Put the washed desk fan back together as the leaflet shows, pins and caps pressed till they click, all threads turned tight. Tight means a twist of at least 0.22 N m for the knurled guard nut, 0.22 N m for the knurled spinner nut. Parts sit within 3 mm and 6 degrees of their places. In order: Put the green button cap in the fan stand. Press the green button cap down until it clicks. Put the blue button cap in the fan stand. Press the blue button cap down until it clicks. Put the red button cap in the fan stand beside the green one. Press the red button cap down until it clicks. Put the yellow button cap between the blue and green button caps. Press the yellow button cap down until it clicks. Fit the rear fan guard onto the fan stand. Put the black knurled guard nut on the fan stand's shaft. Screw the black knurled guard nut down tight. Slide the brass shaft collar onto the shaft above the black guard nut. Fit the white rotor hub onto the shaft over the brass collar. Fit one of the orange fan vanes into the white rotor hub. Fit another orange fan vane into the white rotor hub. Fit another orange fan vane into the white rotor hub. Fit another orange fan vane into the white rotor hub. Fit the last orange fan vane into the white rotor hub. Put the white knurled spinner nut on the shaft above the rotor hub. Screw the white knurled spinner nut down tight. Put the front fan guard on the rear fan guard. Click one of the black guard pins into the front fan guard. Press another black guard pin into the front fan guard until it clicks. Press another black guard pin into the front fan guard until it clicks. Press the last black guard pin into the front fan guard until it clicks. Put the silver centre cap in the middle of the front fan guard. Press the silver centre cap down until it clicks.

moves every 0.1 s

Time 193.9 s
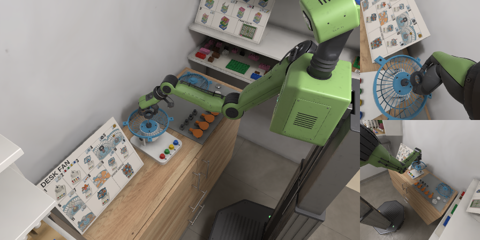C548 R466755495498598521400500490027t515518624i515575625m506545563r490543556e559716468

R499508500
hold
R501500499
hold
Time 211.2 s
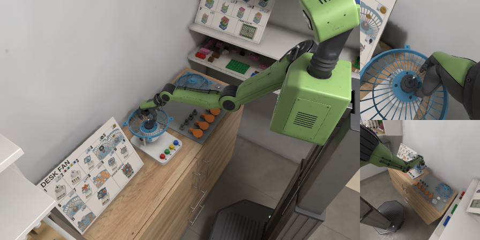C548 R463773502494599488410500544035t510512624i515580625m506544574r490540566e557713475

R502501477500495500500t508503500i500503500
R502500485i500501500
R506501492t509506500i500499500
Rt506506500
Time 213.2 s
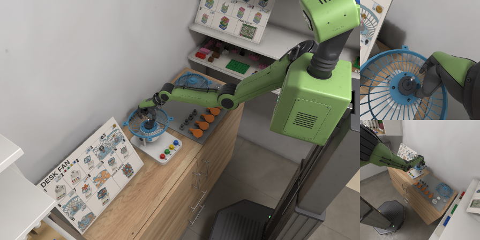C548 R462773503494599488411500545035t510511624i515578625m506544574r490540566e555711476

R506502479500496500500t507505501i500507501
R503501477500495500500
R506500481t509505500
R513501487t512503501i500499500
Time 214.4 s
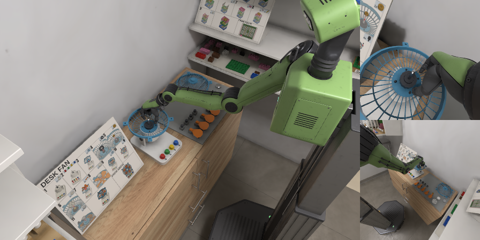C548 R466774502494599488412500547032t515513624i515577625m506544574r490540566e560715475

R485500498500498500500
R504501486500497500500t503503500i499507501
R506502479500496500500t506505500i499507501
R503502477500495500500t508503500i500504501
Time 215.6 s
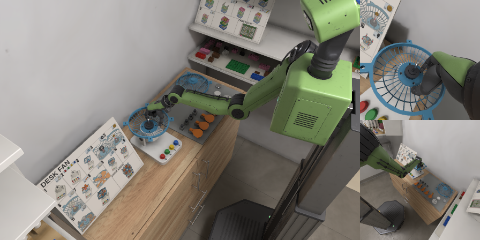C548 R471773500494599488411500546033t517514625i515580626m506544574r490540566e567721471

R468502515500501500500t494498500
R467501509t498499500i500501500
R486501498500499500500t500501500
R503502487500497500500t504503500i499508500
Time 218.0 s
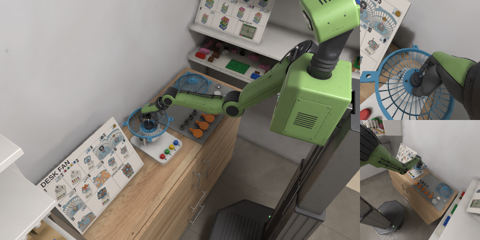C548 R465774495494599488408500540034t515513624i515580625m506544574r490540566e560716471

Rt500505500i500495500
Rt500504500i500495500
Rt500499500i500495500
R499500500i500499500
Rt501504500i501496500
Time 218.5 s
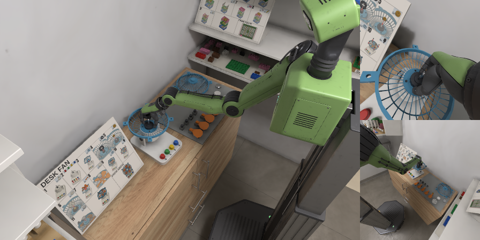C548 R465774495494599488408500540030t515514624i515576625m506544574r490540566e560716471

Rt501511499i501492499m500500497r500501498
Rt501514498i501488498r500500497
Rm500500497r500500497
Rt501514498i501487498m500500497r500500497
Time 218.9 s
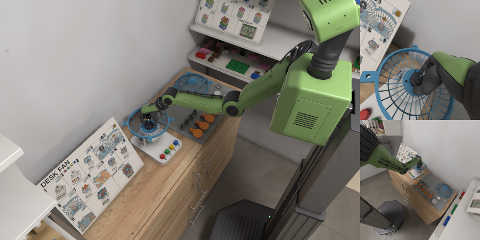C548 R465774495494599488408500540028t515516624i515574625m506544571r490540563e560716471

Rm500500497r500500497
Ri502487498m500500497
Rm500500497r500501497
hold
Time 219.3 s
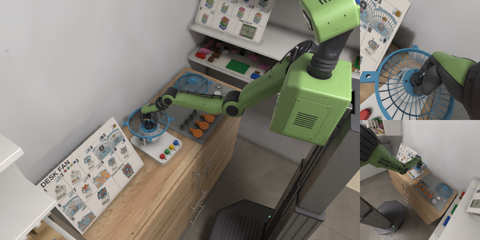C548 R465774495494599488408500540028t514516624i515574625m506544568r490540560e560716471

Rm500500497r500501497
hold
Rm500500497r500501498
hold
hold
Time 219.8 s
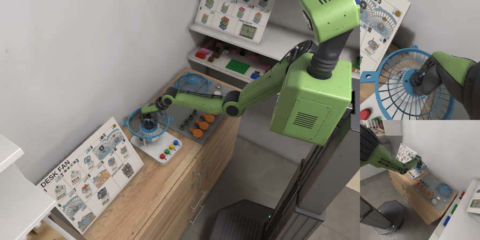C548 R465774495494599488408500540028t514516624i515574625m506544563r490542556e560716471

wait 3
Rt501512498i501489498m500500501r500500501
Rt500499500i500501500m500500502
Rt500495500i501505500m500500503r500499502
Rt495496500i506504500r500499503
Rt487500500i513500500m500500502
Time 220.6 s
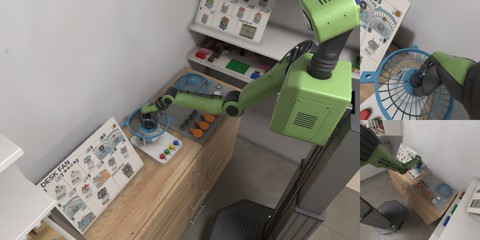C548 R465774495494599488408500540033t513513624i517578625m506544566r490542558e560716471

Rt481505500i517495500m500500502r500500502
Rt483508500i515492500
Rt491510500i507491500m500500502r500500501
Rt498515499i498488498r500500501
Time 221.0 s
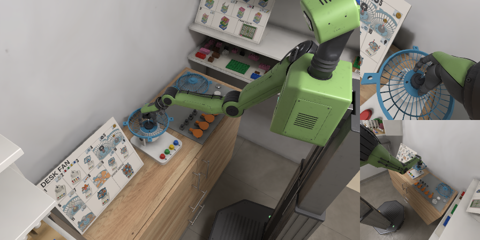C548 R465773495494599488409500540023t496519625i535569626m506544568r490541560e560716471

Rt506518499i493485497
Rt511514500i493489498m500500501r500500501
Rt511513500i494491498
Rt511513499i493493498
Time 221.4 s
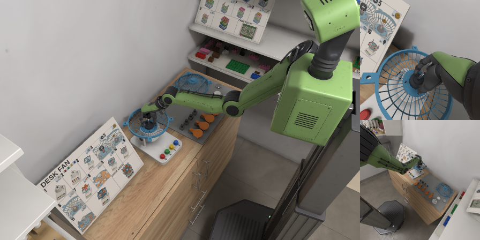C548 R465772495494599488409499540018t500521625i531563625m506544569r490541561e560716471

Rt511511498i493495497
Rt513512498i492495498r500500501
Rt514513497i492495498
Rt514514497i492494498
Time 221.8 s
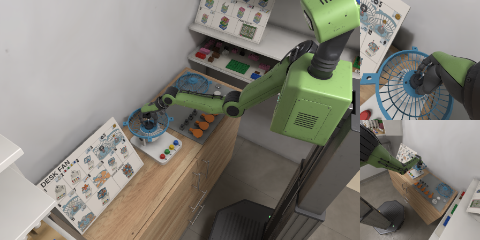C548 R465772495493599488409498540023t507517625i523566624m506544569r490541562e560716471

Rt513515497i492493498m500500501
Rt511515497
Rt504499500i495506501
Rt502495500i497509501
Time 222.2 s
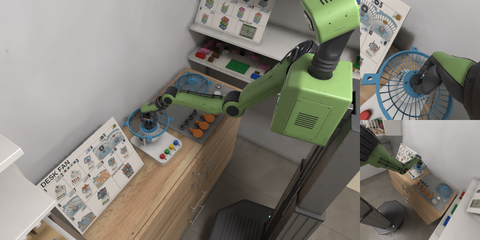C548 R465772495493599488408499540022t516519624i515568624m506544570r490541562e560716471

Rt501492500i497511501
Rt498493500i501510501
Rt489498500i510502500
Rt482503500i518497500
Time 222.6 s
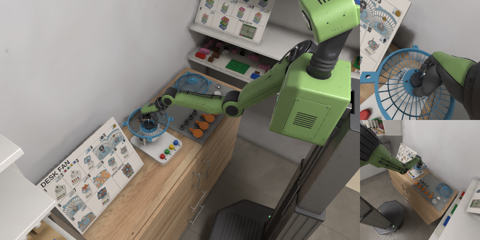C548 R465774495494599487408500540034t513512624i517578625m506544570r490541562e560716471

Rt480508500i519493500
Rt487509500i512492500
Rt495512500i502489499
Rt502516499i494486498
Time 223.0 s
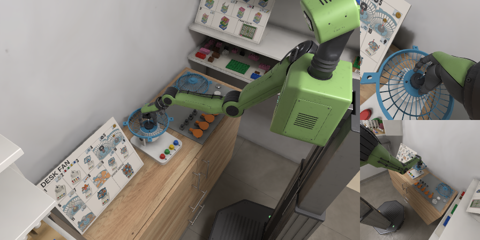C548 R465773495494599487409500540021t497519625i534567625m506544570r490541562e560716471

Rt507518499i492485497
Rt510514500i494490498
Ri494491497
Rt509513499i494493497
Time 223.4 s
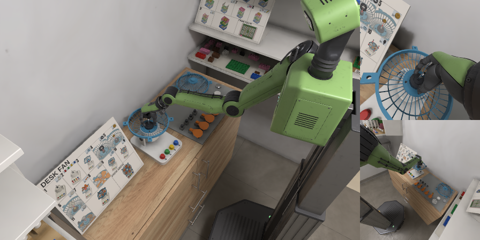C548 R465773495494599488409499541017t500521626i531562624m506544570r490541562e560716471

Rt509511499i494495498
Rt511511498i494495498
Rt511512498i494495498
Rt511513498i494495498
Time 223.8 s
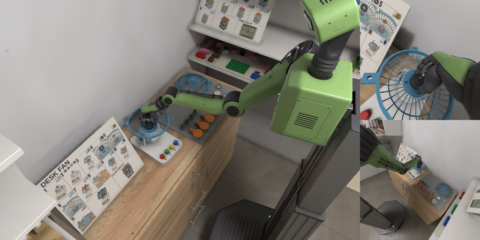C548 R465773495493599488409499540021t503519625i527565624m506544570r490541562e560716471

Rt511513498
Ri495494498
Rt502498500i499508502
Rt500495500i501511502
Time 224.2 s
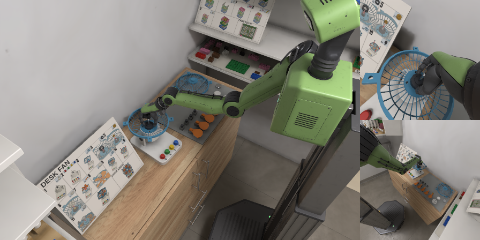C548 R465772494493599488408499540023t506517624i523567624m506544570r490541562e560716471

Rt499496500
Rt495498500i505509501
Rt491502500i509500500
Rt489506500i511495500
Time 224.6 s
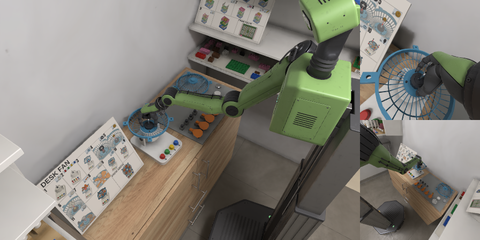C548 R465774495494599487408500540031t502513625i530575626m506544570r490541562e560716471

Rt490508500i508494500
Rt494510499i502492499
Rt500514499i495488498
Rt506517499i492486497
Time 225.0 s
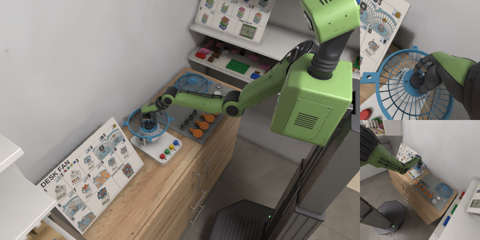C548 R465773495494599487409500541020t498519626i534565625m506544570r490541562e560716471

Rt509514500
hold
Rt508513499
Rt508512499i495494498
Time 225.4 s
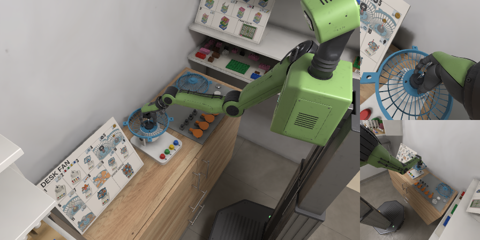C548 R465773495494599488409500540018t500520626i532563624m506544570r490541562e560716471

hold
Rt509512499i495494498
Ri495494498
Rt510512499i495494498
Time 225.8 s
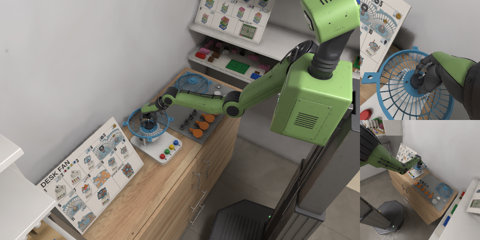C548 R465773494493599488408499540019t500520625i529563624m506544570r490541562e560716471

hold
Rt500500499i500507501
Rt498498500i502509502
Rt497497500i503510502
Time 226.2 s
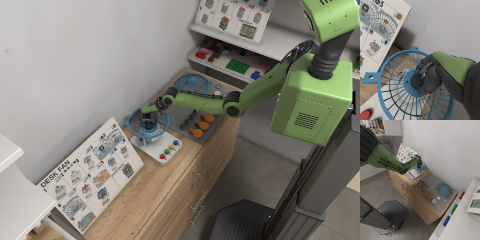C548 R465773494494599488408499540023t499518624i529568625m506544570r490541562e560716471

Rt497498500i504509501
Rt496500500i504502500
Rt494503500i505498500
Rt493504499
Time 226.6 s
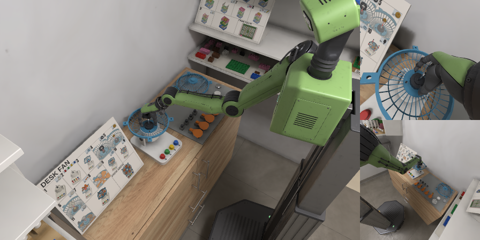C548 R465773495494599488409500540025t496518625i535572626m506544570r490541562e560716471

Rt497506500i501495500
Rt504509500i497491499
Rt510513500i493486497
Rt510514500i492486497
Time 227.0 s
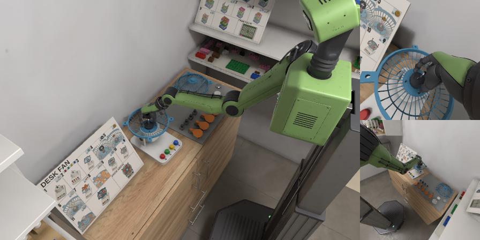C548 R465774495495599488408500540015t495525624i534567625m506544570r490541562e560716471

Rt512509500i493489497
hold
hold
Ri493489497
Rt512508501
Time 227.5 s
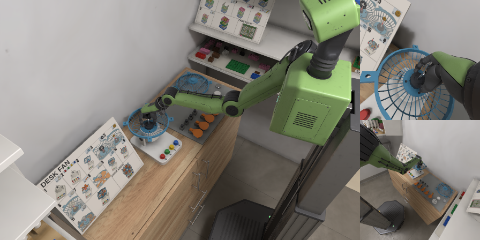C548 R465774495494599488408500540016t495525624i533567625m506544570r490541562e560716471

Ri493490497
Rt514508501
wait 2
Rt509506501i497492498
Rt504498501i500501499
Rt501493501i502505500
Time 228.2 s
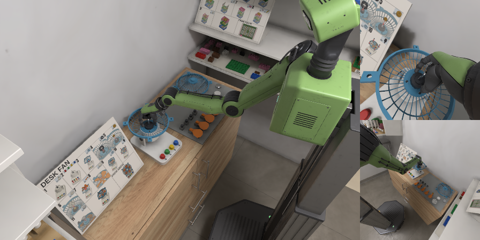C548 R465774495494599488408500540017t494524623i531569625m506544570r490541562e560716471

Rt504491501i500506500
Rt510489501i495507500
Rt516489501i489508500
Rt520489501i486505500
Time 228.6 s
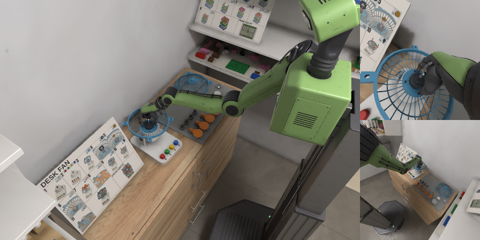C548 R465773496494599488408499540025t499520622i524577625m506544570r490541562e560716471

Rt499500500i501499500
Rt505497502i501500501m500500502r500499502
Rt507495501i496502500m500500504r500499504
Rt517492502i493504500
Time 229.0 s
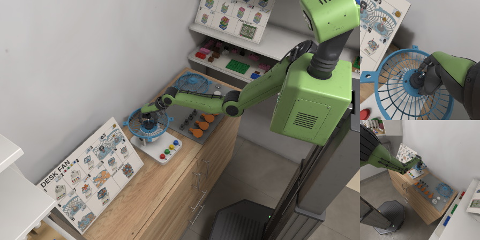C548 R465773495494599488408500540025t499521622i522578626m506544572r490541564e560716471

Rt518490502
Rt520490502i497501500
Rt519490502
Rt519490502
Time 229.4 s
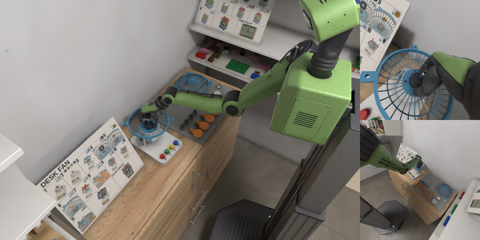C548 R465774495495599487408500540036t518511624i515581625m506544574r490540566e560716471

Rt510496501
Rt497502500
Rt493504500
R500499501
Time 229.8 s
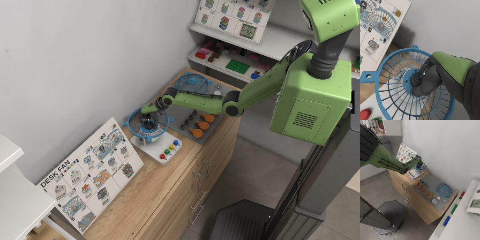C548 R465774495494599487408500540036t518511624i515581625m506544574r490540566e560716471

R500499499
Rt499503500i500496500
Rt499504500i500495500
Ri500495500
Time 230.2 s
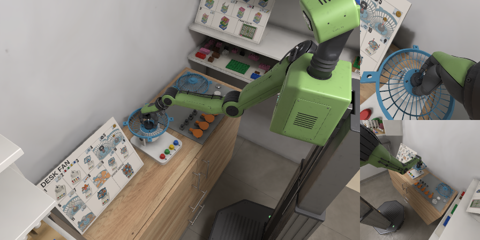C548 R465774495494599488408500540030t515515625i515577625m506544574r490540566e560716471

Rt500504500i500495500
Rt500499500i500495500
Rt500502500i500497500
Rt500508499i501492499m500500498r500500498
Rt500514498i501488498m500500497r500500497
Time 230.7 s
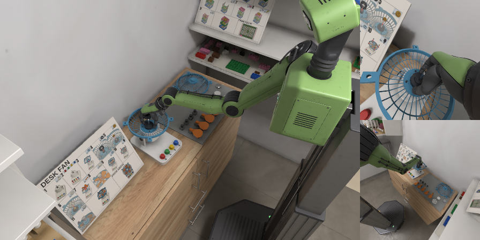C548 R465774495494599488408500540029t515515625i515575626m506544574r490540566e560716471

Rt501515497i502486497m500500497
Rt500517498i502484497m500500497r500500497
Rm500500497r500500497
Rm500500497
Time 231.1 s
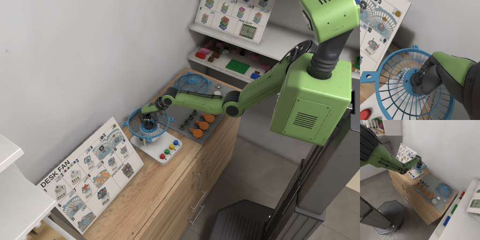C548 R465774495494599487409500540027t516517625i515574626m506544570r490541562e560716471

Rt500516497m500500497r500500497
hold
Rm500500497r500501497
hold
Rm500500497r500501498
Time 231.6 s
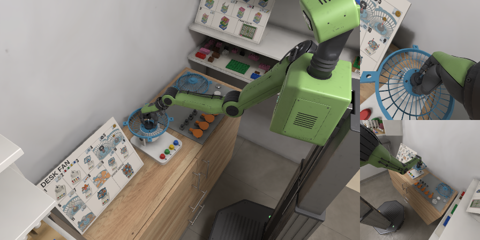C548 R465774495494599487409500540027t516517625i515574626m506544565r490541558e560716471

hold
hold
Rt499516497m500501499r500501499
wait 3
Rt501508499i501492499m500500501r500500501
Rt500496500i500504500m500500502r500499502
Rt498495500i502505500m500499503r500499503
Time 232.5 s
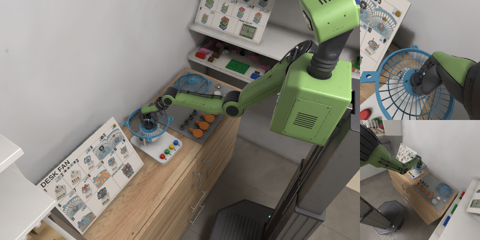C548 R465774495494599488409500540029t516516625i515575626m506545564r490542557e560716471

Rt490497500i509503500m500499503
Rt483503500i517497500r500500502
Rt480508500i519492500m500500502r500500502
Rt486510500i513491500
